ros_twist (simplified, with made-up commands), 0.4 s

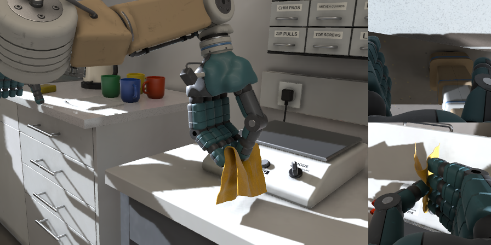R 512 -667 966, -2 -29 -96, 8 95 -29, 0, tips 0 -14 180, 43 7 183, 14 7 184, -14 7 184, -43 7 183. L 653 241 942, 0 0 -100, 0 -100 0, 156, tips 0 97 180, 43 -93 183, 14 -93 183, -14 -93 183, -43 -93 183. Camera -77 -928 1172, 81 53 -24, 55 -84 3

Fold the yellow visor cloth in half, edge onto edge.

right_twist: {linear: {x: 0.005, y: 0.049, z: -0.037}, angular: {x: -0.19, y: 0.00, z: 0.00}}
right_gripper: {position: 0.000}
right_thumb: {thumb_x: 0.000, thumb_y: 0.000, thumb_z: 0.000}
right_index: {index_x: 0.000, index_y: 0.000, index_z: 0.000}
right_middle: {middle_x: 0.000, middle_y: 0.000, middle_z: 0.000}
right_ring: {ring_x: 0.000, ring_y: 0.000, ring_z: 0.000}
right_little: {little_x: 0.000, little_y: 0.000, little_z: 0.000}
left_twist: {linear: {x: 0.000, y: 0.000, z: 0.000}, angular: {x: 0.00, y: 0.00, z: 0.00}}
left_gripper: {position: 0.156}
left_thumb: {thumb_x: 0.000, thumb_y: 0.000, thumb_z: 0.000}
left_index: {index_x: 0.000, index_y: 0.000, index_z: 0.000}
left_middle: {middle_x: 0.000, middle_y: 0.000, middle_z: 0.000}
left_ring: {ring_x: 0.000, ring_y: 0.000, ring_z: 0.000}
left_little: {little_x: 0.000, little_y: 0.000, little_z: 0.000}
